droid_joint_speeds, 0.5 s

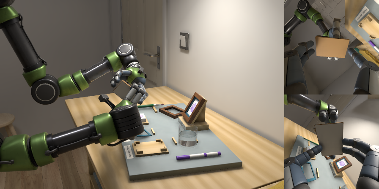R joints -5 -1 103 72 -94 -36, 497 43 1034, 35 91 21, 56 -38 74, 45, tips 0 -30 129, 12 32 131, -12 32 131. L joints 7 12 103 55 -98 -129, 494 59 1042, -36 -91 -20, 75 -15 -65, 89, tips 0 53 145, 12 -53 147, -12 -53 147. Torso joints 639. Base. Camera 384 -812 1310, 17 94 -30, 98 -18 -2

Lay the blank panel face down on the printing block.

[0.00, 0.00, 0.00, 0.00, 0.00, 0.00, 0.65, 0.000, -0.023, 0.008, 0.000, 0.017, 0.007, 0.000, 0.013, 0.006, -0.01, 0.00, 0.00, 0.00, 0.01, 0.00, 0.50, 0.000, -0.045, -0.004, 0.000, 0.038, -0.003, 0.000, 0.041, -0.002, 0.000, 0.000, 0.000, 0.000]
